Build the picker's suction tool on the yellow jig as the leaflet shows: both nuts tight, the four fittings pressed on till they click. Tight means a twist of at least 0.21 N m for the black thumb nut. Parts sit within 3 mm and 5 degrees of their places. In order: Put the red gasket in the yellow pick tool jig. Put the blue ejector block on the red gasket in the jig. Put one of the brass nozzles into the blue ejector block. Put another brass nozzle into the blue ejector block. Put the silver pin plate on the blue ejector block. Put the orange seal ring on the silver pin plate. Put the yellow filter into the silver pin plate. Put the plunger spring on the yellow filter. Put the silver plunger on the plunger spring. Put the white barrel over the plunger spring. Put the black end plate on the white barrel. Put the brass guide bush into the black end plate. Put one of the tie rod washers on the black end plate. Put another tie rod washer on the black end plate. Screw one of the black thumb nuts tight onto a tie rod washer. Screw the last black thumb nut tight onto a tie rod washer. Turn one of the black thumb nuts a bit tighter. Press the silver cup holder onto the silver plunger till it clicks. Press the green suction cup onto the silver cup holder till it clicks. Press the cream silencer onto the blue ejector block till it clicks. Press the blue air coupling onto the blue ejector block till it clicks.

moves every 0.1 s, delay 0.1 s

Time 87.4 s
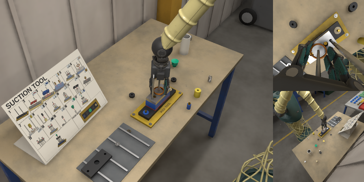C544 R525738500501600499600499495049e593581493

R500505500
R500504500
R500503500
hold
hold
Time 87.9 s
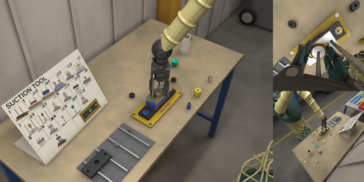C544 R525740500501600499600499495049e592582493

hold
R500500499500500500515
R500500499500500500509
hold
hold
hold
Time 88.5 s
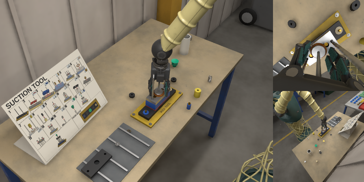C544 R525740499501600499600499495059e592582493

hold
R500487500
R500472500
R501454500
R502442499e529466499
R500434500e534464499
